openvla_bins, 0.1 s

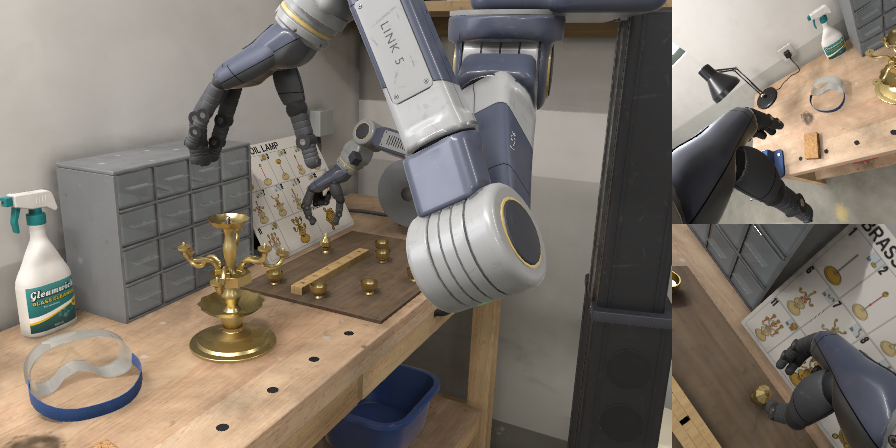R -29 -12 1629, 1 96 27, -99 -3 12, 41, tips 15 19 124, 24 75 126, 6 75 125, -10 41 66, -21 39 60. L -82 -74 702, 0 96 28, 96 8 -27, 96, tips 15 12 123, 21 -106 124, 4 -106 125, -13 -107 122, -28 -104 102. Base. Camera 536, 0 -96 -28

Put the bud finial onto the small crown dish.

129 129 130 128 128 128 110 128 128 128 128 128 128 128 128 128 128 128 128 128 128 128 128 128 128 128 128 128 255 128 128 128 128 128 128 128 128 128 128 128 128 128 128 128 128 128 128
